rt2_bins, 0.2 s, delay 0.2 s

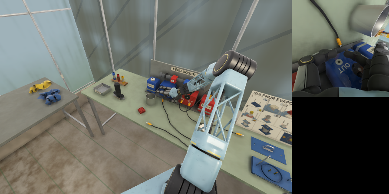R 772 -371 910, 61 26 -75, 58 50 64, 17, tips 0 -21 160, 30 111 168, 0 20 162, -30 112 167. Base. Head -23 41. Camera 18 170 1705, 70 -30 -65, -39 -92 0

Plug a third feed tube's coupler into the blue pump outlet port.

0 128 129 128 128 128 128 214 128 128 128 128 128 128 128 128 128 128 129 127 128 128 128 128 128
